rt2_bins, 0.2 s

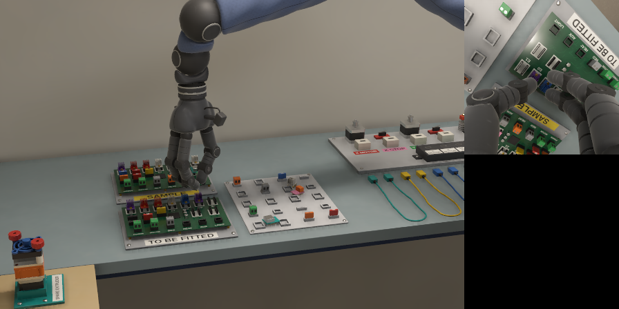R 871 -21 79, -6 8 -99, 18 98 7, 13, tips 0 -18 176, 15 17 178, -15 17 178. Base. Camera 6 1235 774, 48 -78 -39, -85 -52 -1

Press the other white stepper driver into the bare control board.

0 110 94 128 125 125 115 232 128 128 128 128 128 128 128 128 128 128 128 128
